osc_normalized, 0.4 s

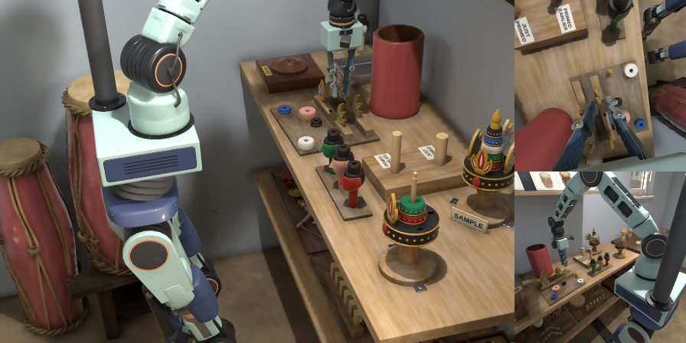R 524 201 145, 0 0 -100, -100 -5 0, 24. Base. Camera -64 -1462 1045, 17 82 -55, 97 -23 -4

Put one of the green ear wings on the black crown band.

[0.011, 0.036, -0.063, 0.000, 0.000, 0.000, 0.65, 0.000, 0.000, 0.000]
